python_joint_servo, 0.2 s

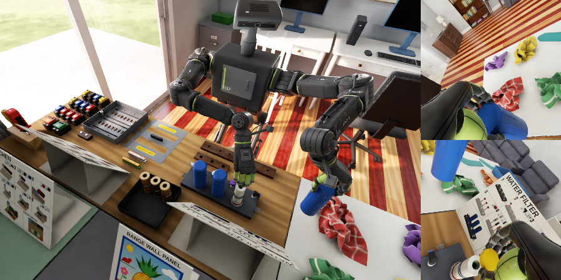R joints 90 -8 -87 75 -120 69 -127, 487 207 218, 0 0 -100, 82 57 0, 32, tips 15 23 124, 21 70 125, 4 71 125, -12 65 122, -27 67 109. L joints 131 45 -134 77 91 -108 127, 488 458 325, 0 -1 -100, 36 -93 1, 51, tips 15 -14 124, 21 -79 125, 4 -81 125, -12 -74 122, -28 -76 109. Torso joints 360. Base. Camera 966 264 891, -63 -28 -72, -45 89 5
right.servo_j([1.571, -0.139, -1.517, 1.312, -2.091, 1.200, -2.214])
right.gripper.move(0.032)
right.move_thumb(0.015, 0.023, 0.124)
right.move_index(0.021, 0.070, 0.125)
right.move_middle(0.004, 0.071, 0.125)
right.move_ring(-0.012, 0.065, 0.122)
right.move_little(-0.027, 0.067, 0.109)
left.servo_j([2.281, 0.787, -2.346, 1.338, 1.592, -1.890, 2.211])
left.gripper.move(0.051)
left.move_thumb(0.015, -0.014, 0.124)
left.move_index(0.021, -0.079, 0.125)
left.move_middle(0.004, -0.081, 0.125)
left.move_ring(-0.012, -0.074, 0.122)
left.move_little(-0.028, -0.076, 0.109)
torso.move(0.360)
base.move(0.000, 0.000, 0.000)

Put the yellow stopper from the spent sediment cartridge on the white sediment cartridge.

right.servo_j([1.557, -0.143, -1.535, 1.307, -2.108, 1.189, -2.208])
right.gripper.move(0.017)
right.move_thumb(0.015, 0.029, 0.123)
right.move_index(0.021, 0.066, 0.125)
right.move_middle(0.004, 0.069, 0.124)
left.gripper.move(0.036)
left.move_thumb(0.016, -0.053, 0.113)
left.move_index(0.020, -0.057, 0.120)
left.move_middle(0.005, -0.067, 0.121)
left.move_ring(-0.012, -0.072, 0.122)
